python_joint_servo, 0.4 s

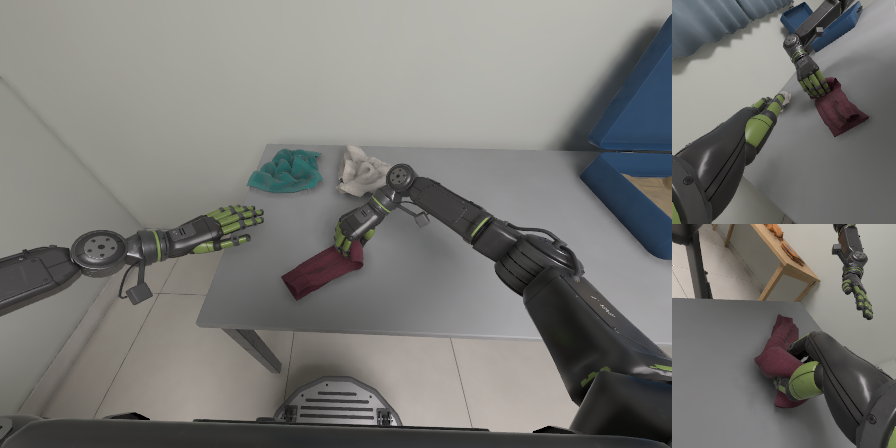R joints 60 21 -67 66 107 -81 -84, 462 -30 789, -9 15 -99, -49 85 17, 10, tips 15 37 124, 21 62 125, 4 62 125, -13 57 122, -27 59 109. L joints 35 85 -60 119 129 -16 -61, 410 248 859, 26 -32 -91, -58 70 -42, 29, tips 55 -104 74, 27 -143 97, 4 -153 102, -18 -145 97, -40 -123 85. Torso joints 368. Base. Head 1 50. Camera 99 4 1332, 64 2 -77, 3 -100 0
right.servo_j([1.053, 0.370, -1.177, 1.156, 1.873, -1.422, -1.474])
right.gripper.move(0.010)
right.move_thumb(0.015, 0.037, 0.124)
right.move_index(0.021, 0.062, 0.125)
right.move_middle(0.004, 0.062, 0.125)
right.move_ring(-0.013, 0.057, 0.122)
right.move_little(-0.027, 0.059, 0.109)
left.servo_j([0.607, 1.491, -1.041, 2.077, 2.250, -0.288, -1.066])
left.gripper.move(0.029)
left.move_thumb(0.055, -0.104, 0.074)
left.move_index(0.027, -0.143, 0.097)
left.move_middle(0.004, -0.153, 0.102)
left.move_ring(-0.018, -0.145, 0.097)
left.move_little(-0.040, -0.123, 0.085)
torso.move(0.368)
base.move(0.000, 0.000, 0.000)
head.move(0.026, 0.872)

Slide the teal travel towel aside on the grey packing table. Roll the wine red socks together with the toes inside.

right.servo_j([1.043, 0.427, -1.160, 1.188, 1.868, -1.416, -1.460])
right.gripper.move(0.000)
right.move_thumb(0.016, 0.044, 0.121)
right.move_index(0.021, 0.057, 0.123)
right.move_middle(0.004, 0.059, 0.124)
right.move_little(-0.028, 0.059, 0.109)
left.move_thumb(0.056, -0.104, 0.074)
left.move_index(0.026, -0.143, 0.097)
left.move_middle(0.004, -0.153, 0.103)
